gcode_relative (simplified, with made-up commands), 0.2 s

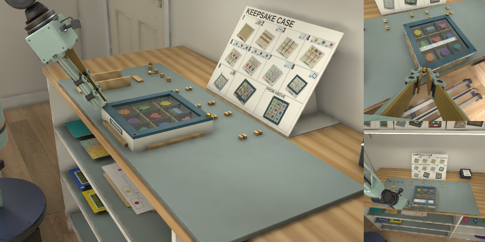R -88 -647 73, 18 -48 -86, -94 -35 -1, 13. Base. Camera -1074 -1293 546, 84 33 -43, 37 -93 0

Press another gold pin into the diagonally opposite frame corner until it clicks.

G91 G1 X0.2 Y-0.1 Z5.0 A0.0 B0.0 C0.0 S23.1
